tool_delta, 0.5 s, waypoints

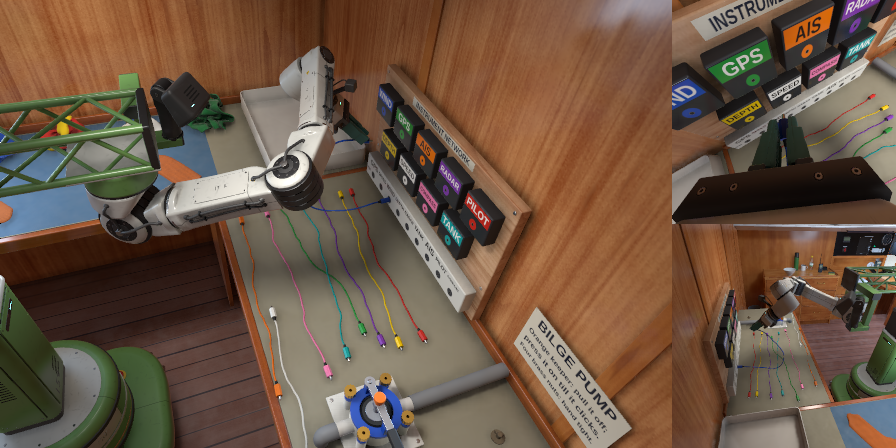R 107 717 1032, 74 67 -4, -5 -1 -100, 14. Base. Camera 1865, 4 71 70, 100 -5 0

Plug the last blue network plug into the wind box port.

R508410426518500484486 B500500500
